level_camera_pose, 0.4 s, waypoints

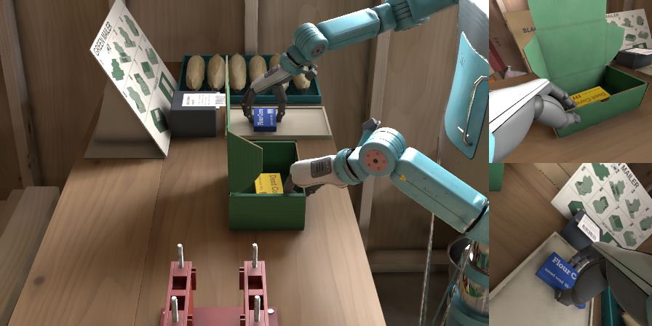R 56 751 1599, 0 100 0, -100 0 4, 52, tips 15 15 124, 21 81 126, 4 82 125. L 117 710 1170, -9 84 54, 100 7 6, 0, tips 16 -41 124, 24 -52 125, 4 -53 125. Base. Camera 772, 0 48 88, 100 0 0
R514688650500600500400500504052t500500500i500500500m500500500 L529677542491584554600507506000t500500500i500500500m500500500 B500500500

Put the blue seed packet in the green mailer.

R514687650500600500400500504036t501516498i499489499m500494499 L529677543491584554600507506000t499475489i496514493m500510494
